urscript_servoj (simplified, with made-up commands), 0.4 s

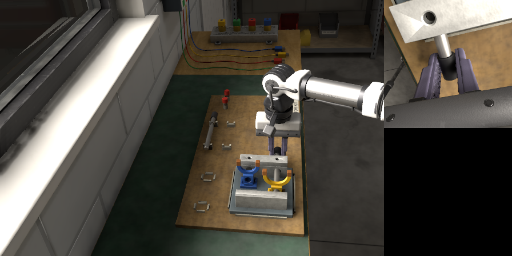R joints -93 103 87 118 77 87 62, 598 230 47, 0 1 -100, 100 4 0, 19. Torso joints 544. Camera 548 1147 782, 24 -79 -57, -97 -23 -9
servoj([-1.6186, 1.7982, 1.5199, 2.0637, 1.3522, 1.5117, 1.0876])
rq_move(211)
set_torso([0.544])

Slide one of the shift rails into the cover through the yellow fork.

servoj([-1.6321, 1.7969, 1.5235, 2.0377, 1.3604, 1.5176, 1.1288])
rq_move(254)
